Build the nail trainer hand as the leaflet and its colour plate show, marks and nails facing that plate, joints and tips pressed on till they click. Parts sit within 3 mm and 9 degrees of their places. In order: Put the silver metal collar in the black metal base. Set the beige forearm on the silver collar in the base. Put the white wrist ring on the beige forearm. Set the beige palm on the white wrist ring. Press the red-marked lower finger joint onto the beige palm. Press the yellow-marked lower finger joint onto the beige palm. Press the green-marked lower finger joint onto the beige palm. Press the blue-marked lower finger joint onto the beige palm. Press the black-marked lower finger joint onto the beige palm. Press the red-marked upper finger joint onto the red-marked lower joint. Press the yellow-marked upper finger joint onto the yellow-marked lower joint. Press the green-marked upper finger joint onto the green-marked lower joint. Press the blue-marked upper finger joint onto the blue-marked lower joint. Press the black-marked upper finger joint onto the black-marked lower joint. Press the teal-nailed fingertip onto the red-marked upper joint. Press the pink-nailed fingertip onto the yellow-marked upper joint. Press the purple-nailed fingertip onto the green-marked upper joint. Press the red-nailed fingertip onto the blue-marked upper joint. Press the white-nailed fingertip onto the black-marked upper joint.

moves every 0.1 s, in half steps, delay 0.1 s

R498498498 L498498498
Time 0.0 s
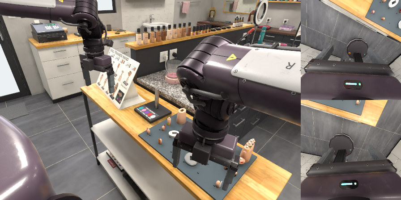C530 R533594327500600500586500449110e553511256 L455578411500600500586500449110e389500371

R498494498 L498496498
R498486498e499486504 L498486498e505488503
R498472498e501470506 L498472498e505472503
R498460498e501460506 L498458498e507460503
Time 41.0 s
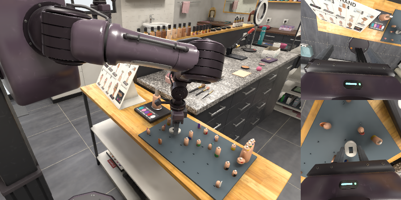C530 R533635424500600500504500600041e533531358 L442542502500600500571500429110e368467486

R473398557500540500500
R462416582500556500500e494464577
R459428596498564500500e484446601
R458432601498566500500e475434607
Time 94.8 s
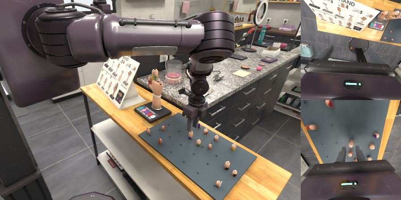C530 R551630416500600500576500565030e534520356 L443542501500600500570500429110e369467485

R496532499
R496546499
R498548498
R498542498
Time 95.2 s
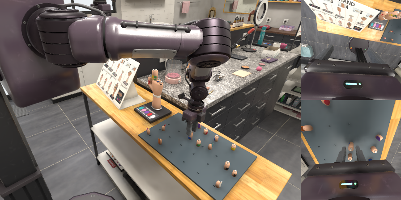C530 R551639416500600500576500565030e534525359 L443542501500600500570500429110e369467485

R498530498
R500518498
hold
hold
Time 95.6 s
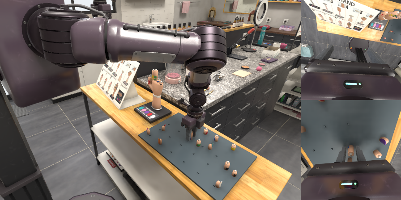C530 R551644416500600500576500565030e533527361 L443542501500600500570500429110e369467485

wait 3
R496498501
hold
hold
R498498500500502500500
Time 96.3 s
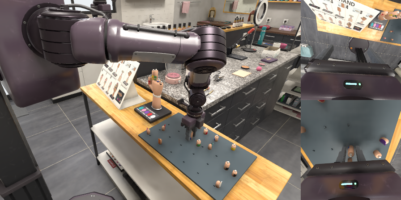C530 R551644416500600500576500565030e533527361 L443542501500600500570500429110e369467485

hold
R498498498500500500470
hold
hold
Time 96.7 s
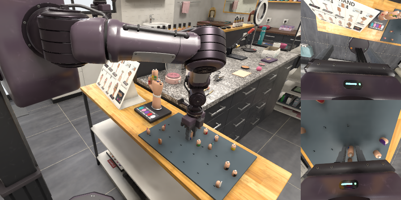C530 R551644417500600500576500565030e533527361 L443542501500600500570500429110e369467485

hold
hold
hold
R500492498
R498466498
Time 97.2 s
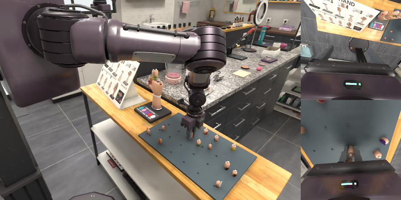C530 R551644416500600500576500565018e533527361 L443542501500600500570500429110e369467485

R496434503
R487408517e505454495
R476398534e502448508
R463404557500502500500
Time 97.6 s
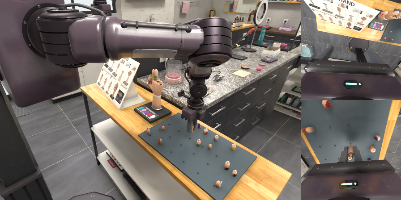C530 R549629419500600500576500565018e534518358 L443542501500600500570500429110e369467485

R452418573
R448428582498502500500
R447430587
R444432585500502500500
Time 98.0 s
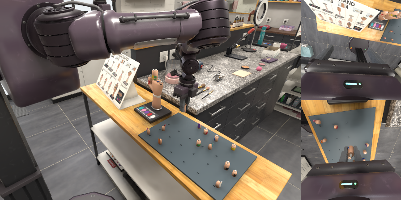C530 R540611436500600500577500564018e532512369 L443542501500600500570500429110e369467485

R446430583e471468578
R445430581500502500500e460454584
R445430581500502500500e450446584
R447432580500502500500e445454579
